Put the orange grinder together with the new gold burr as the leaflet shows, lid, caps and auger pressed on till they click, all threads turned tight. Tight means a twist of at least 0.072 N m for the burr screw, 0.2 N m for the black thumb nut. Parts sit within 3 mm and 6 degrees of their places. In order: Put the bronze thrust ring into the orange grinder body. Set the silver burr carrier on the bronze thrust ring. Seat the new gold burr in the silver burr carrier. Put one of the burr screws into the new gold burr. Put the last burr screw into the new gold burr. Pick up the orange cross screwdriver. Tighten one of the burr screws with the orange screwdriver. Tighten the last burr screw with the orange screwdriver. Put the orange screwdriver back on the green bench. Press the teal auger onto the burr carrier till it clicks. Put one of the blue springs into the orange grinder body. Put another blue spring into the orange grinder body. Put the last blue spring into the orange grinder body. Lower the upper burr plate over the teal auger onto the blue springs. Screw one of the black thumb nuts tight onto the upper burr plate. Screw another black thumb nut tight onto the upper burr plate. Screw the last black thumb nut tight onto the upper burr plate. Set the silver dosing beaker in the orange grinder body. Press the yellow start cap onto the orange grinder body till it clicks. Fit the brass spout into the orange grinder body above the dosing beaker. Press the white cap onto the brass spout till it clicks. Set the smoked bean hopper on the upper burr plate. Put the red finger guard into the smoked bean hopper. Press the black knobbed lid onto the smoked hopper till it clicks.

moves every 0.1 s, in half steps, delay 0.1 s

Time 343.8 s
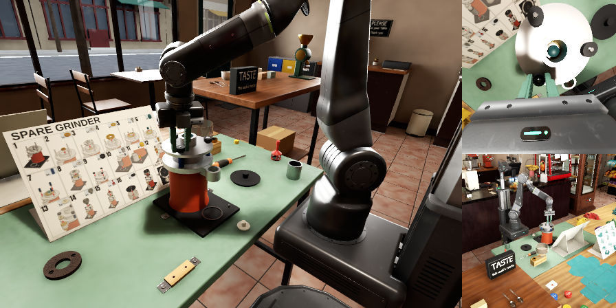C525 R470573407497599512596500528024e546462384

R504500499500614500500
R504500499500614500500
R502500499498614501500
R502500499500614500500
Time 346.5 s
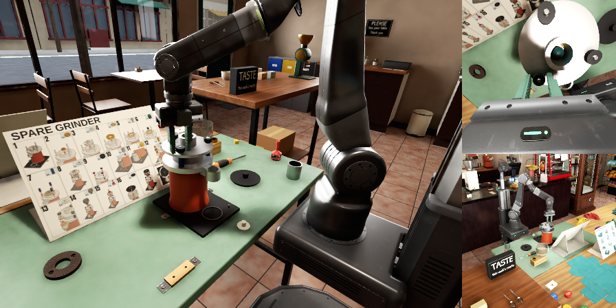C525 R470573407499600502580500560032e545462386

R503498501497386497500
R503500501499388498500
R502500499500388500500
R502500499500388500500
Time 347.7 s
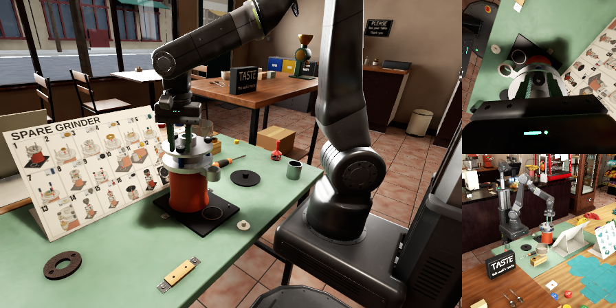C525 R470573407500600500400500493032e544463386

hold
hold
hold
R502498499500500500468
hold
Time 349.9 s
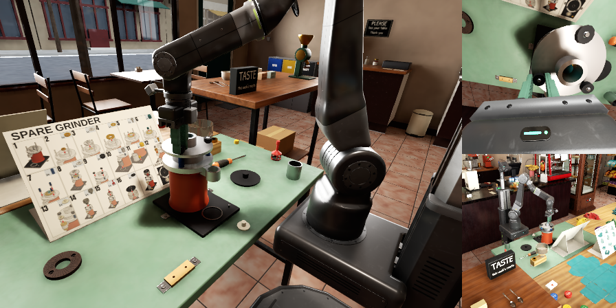C525 R470573407500600500549500587024e544463386

R502498499500616500500
R502498499500616500500
R502498499500616500500
R502498499500616500500
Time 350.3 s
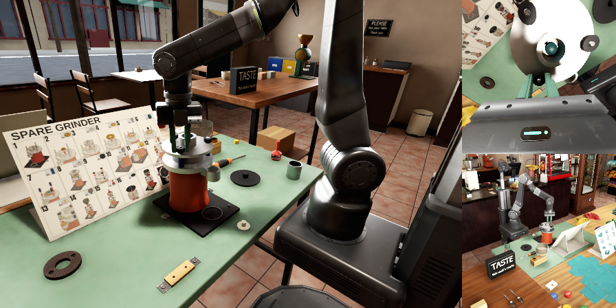C525 R470573407500600500598500517024e544463386

R502498499500614500500
R502500499500614500500
R502500499500616500500
R502500499500616500500
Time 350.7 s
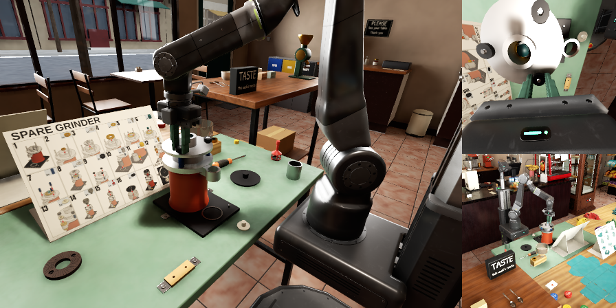C525 R470573407500600500576500436024e544462386

R502500499500616500500
R502500499500590500500
R500498500500542500500
hold
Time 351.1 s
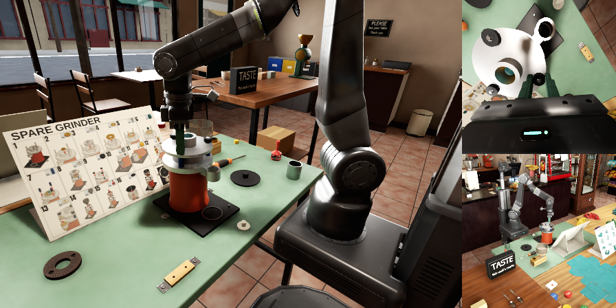C525 R470573407500600500514500401024e544462386

hold
R500498500500500500510
R500498500500500500508
hold
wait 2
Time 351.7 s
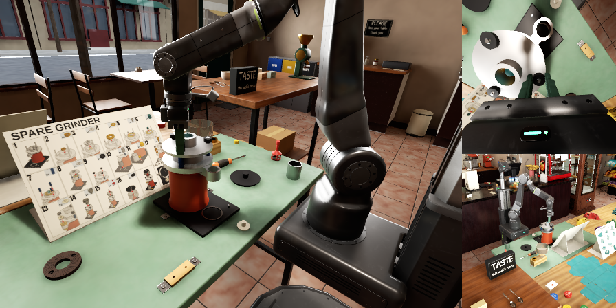C525 R470573407500600500512500401032e544463386

hold
R503500501500492500500
R503500501500450500500
R502500499500406500500
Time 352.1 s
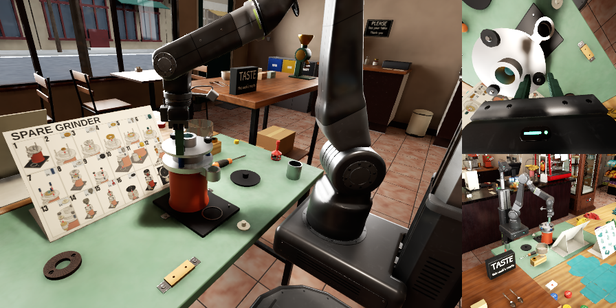C525 R470573407500600500520500402034e544463386

R502498499500388500500
R503498501500386500500
R503498501500386500500
R502500499500384500500
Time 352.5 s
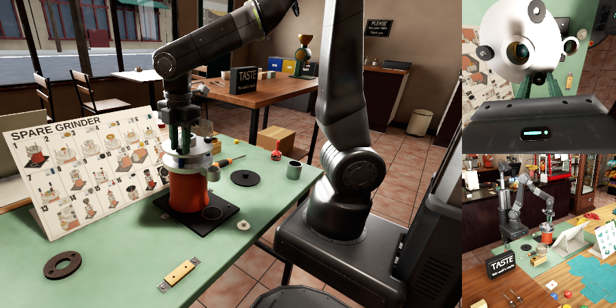C525 R470573407500600500586500450032e544463386

R502500499500384500500
R503500501500386500500
R503498501500386500500
R500498500500384500500
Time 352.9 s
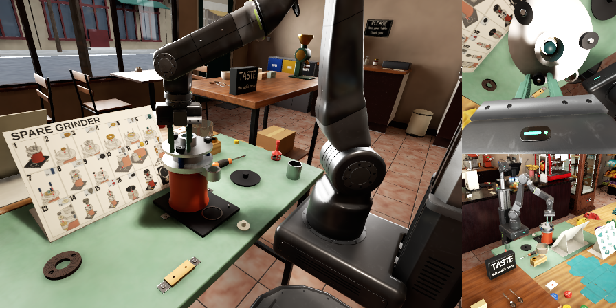C525 R470573407500600500594500534032e544463386

R500498500500384500500
R502500499500384500500
R503500501500384500500
R503498501500386500500
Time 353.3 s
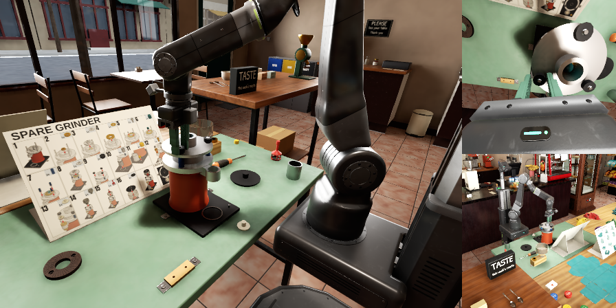C525 R470573407500600500522500598032e544463386

R503498501500386500500
R502498499500384500500
R502500499500384500500
R502500499500386500500
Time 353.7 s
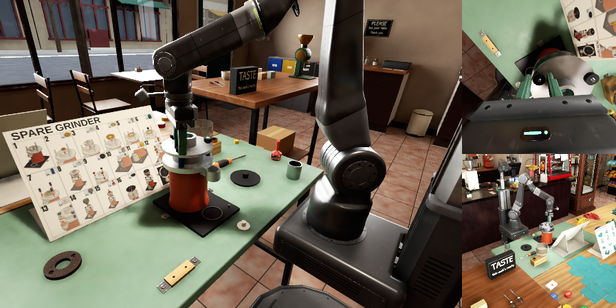C525 R470573407500600500448500585032e544463386

R503500501500386500500
R501498502500384500500
R501498502500384500500
R502500499501392502500
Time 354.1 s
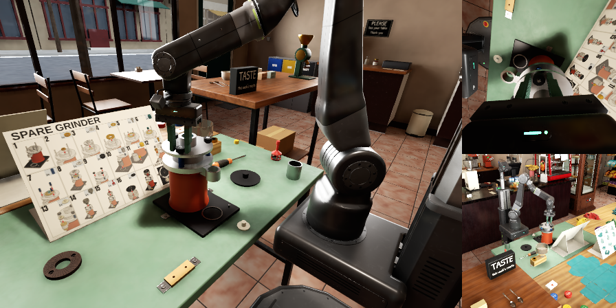C525 R470573407501600500401501514032e544463386

R502500499501434502500
R503498501500478500500
hold
hold
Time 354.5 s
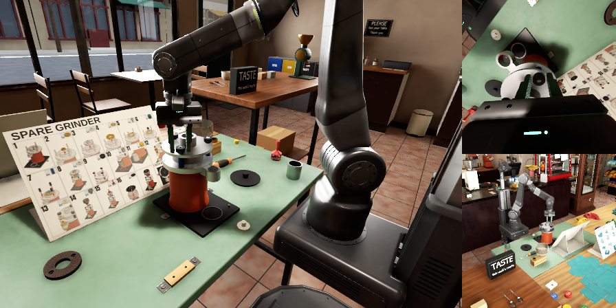C525 R470573407500600500404500474032e544463386

R502500499500500500468
hold
hold
hold
R502498499500508500500
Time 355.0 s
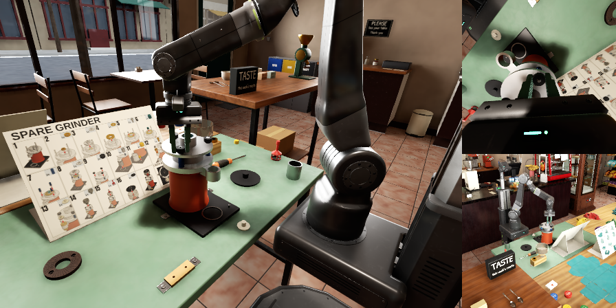C525 R470573407501600500404500474025e544463386

R502498499500550500500
R502498499501592502500
R502498499501612502500
R502498499500616500500
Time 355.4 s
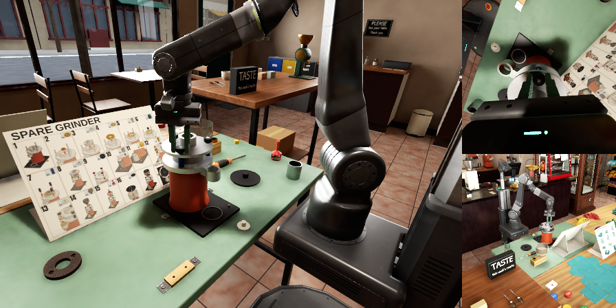C525 R470573407500600500401500510024e544463386

R502498499500616500500
R502498499501614502500
R502498499501614502500
R502498499500616500500
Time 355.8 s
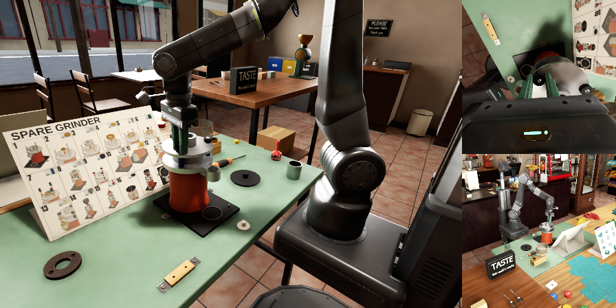C525 R470573407500600500444500583024e544463386

R502498499500616500500
R502498499500616500500
R502498499500616500500
R502498499500614500500
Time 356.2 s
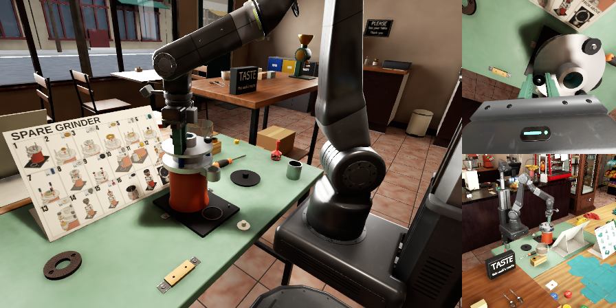C525 R470573407500600500529500596024e544463386

R502498499500614500500
R502498499500616500500
R502498499500616500500
R502498499500616500500
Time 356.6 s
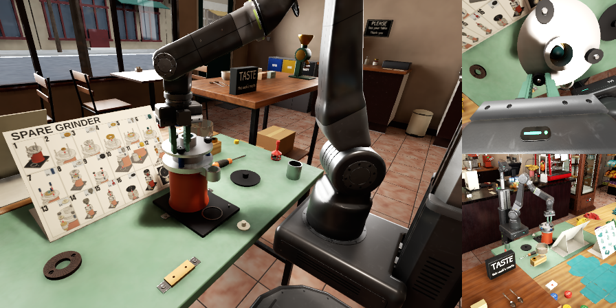C525 R470573407500600500592500539024e544463386

R502498499500616500500
R502498499500616500500
R502498499500614500500
R502498499500614500500
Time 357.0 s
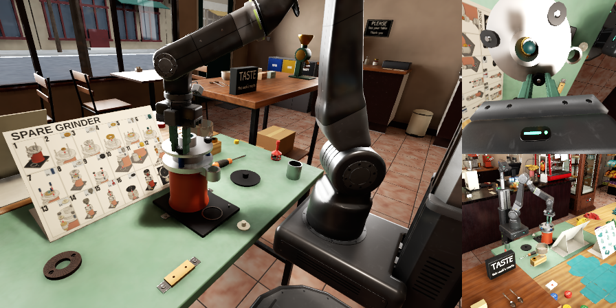C525 R470573407500600500588500453024e544463386

R502498499500616500500
R502498499500608500500
R502498499500566500500
R502498499500524500500
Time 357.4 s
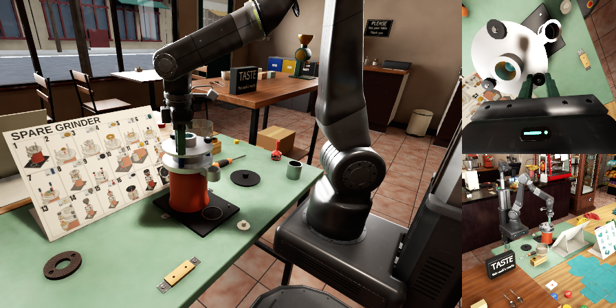C525 R470573407500600500523500403024e544463386

hold
hold
R502498499500498500510
R502498499500498500507
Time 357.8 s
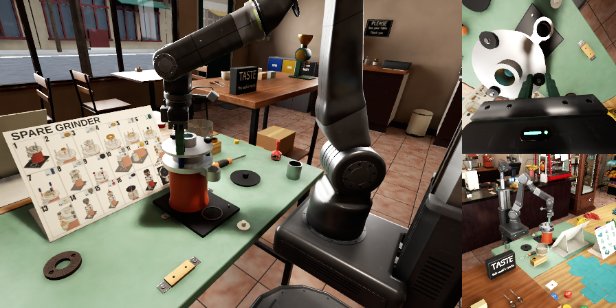C525 R470573407500600500513500401024e544463386

hold
hold
hold
hold
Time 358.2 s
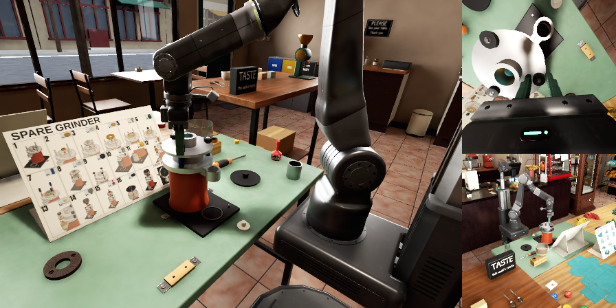C525 R470573407500600500513500401031e544463386

R501498502500492500500
R501498502500452500500
R502500499500408500500
R502500499500388500500
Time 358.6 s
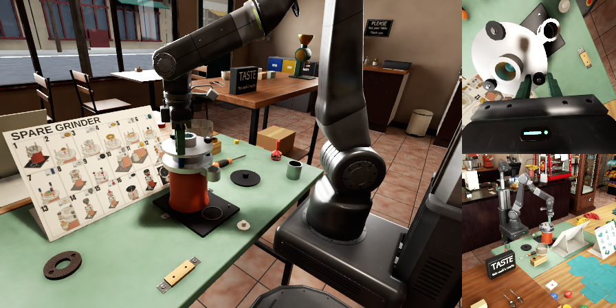C525 R470573407500600500538500407031e544463386

R503500501500386500500
R503498501500386500500
R502498499500384500500
R502498499500384500500
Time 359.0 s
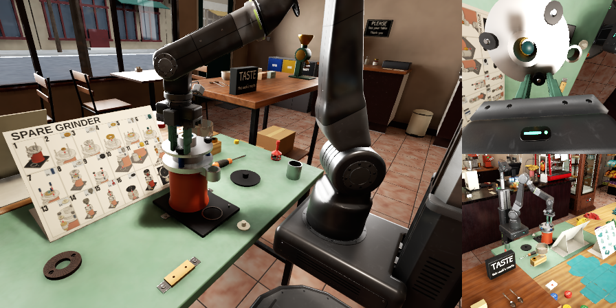C525 R470573407500600500595500470031e544463386

R503500501500384500500
R503500501500384500500
R500498500500386500500
R500498500500386500500
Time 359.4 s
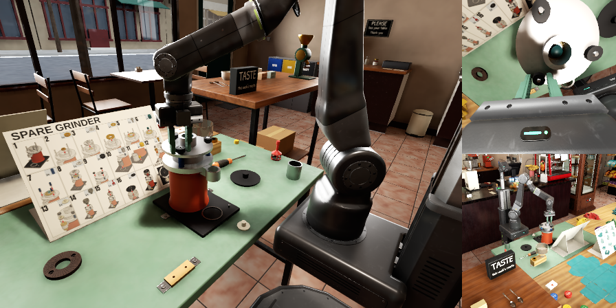C525 R470573407500600500584500555031e544462386

R503500501500384500500
R503500501500384500500
R502498499500386500500
R502498499502386499500
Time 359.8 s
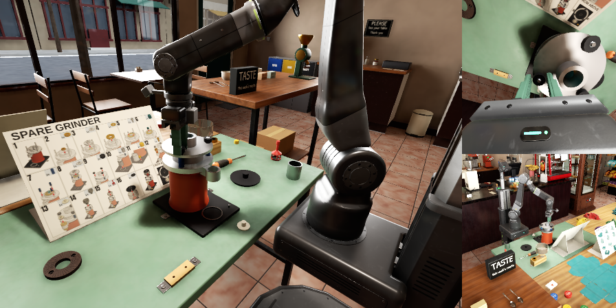C525 R470573407500600500511500599031e544463386

R503498501502384499500
R503500501500384500500
R500500500498384501500
R502500499500386500500
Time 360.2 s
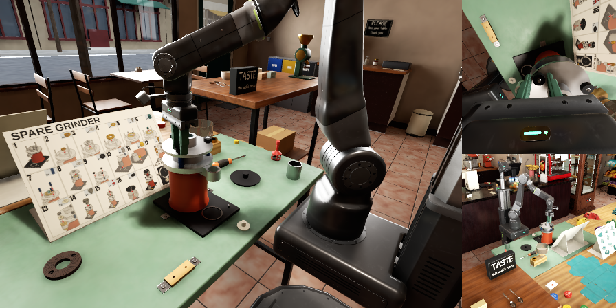C525 R470573407500600500431500572031e544463386

R503498501500386500500
R503498501500384500500
R500498500501392502500
R502500499501434502500
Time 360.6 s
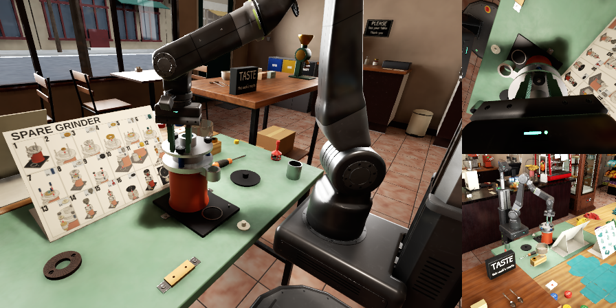C525 R470573407500600500400500493031e544463386

R503500501500478500500
hold
hold
R502498499500500500469
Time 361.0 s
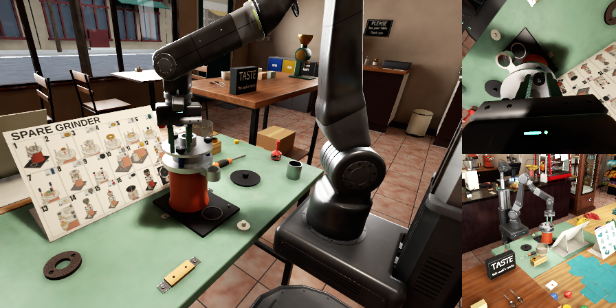C525 R470573407500600500403500474031e544463386

hold
hold
hold
R502498499500508500500
R502498499500550500500
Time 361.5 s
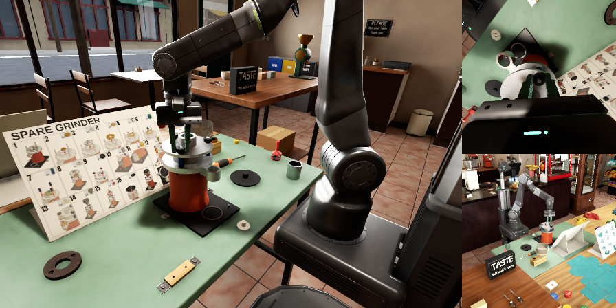C525 R470573407500600500404500474025e544463386

R502498499500592500500
R503498501500610500500
R503498501500616500500
R503498501500616500500
